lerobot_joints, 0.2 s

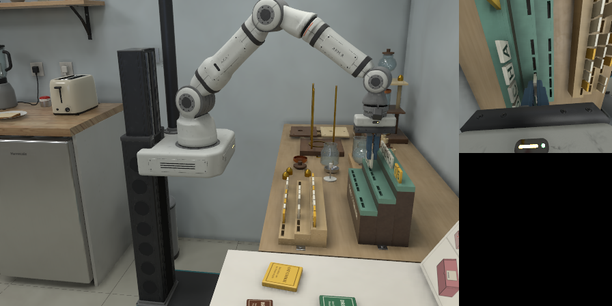R joints 17 41 85 0 54 -107, 647 -181 182, 1 0 -100, -100 0 -1, 5. Torso joints 541. Base. Camera 445 -1396 577, -18 93 -31, 98 18 -3
{"j1.pos": 17.1, "j2.pos": 40.7, "j3.pos": 84.9, "j4.pos": 0.0, "j5.pos": 54.1, "j6.pos": -107.2, "grip.pos": 5, "t1.pos": 540.8, "forward.pos": 0.0, "left.pos": 0.0, "turn_left.pos": 0.0}

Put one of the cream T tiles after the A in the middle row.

{"j1.pos": 17.1, "j2.pos": 41.2, "j3.pos": 85.0, "j4.pos": 0.0, "j5.pos": 53.5, "j6.pos": -107.2, "grip.pos": 0, "t1.pos": 540.8, "forward.pos": 0.2, "left.pos": 0.0, "turn_left.pos": 0.0}
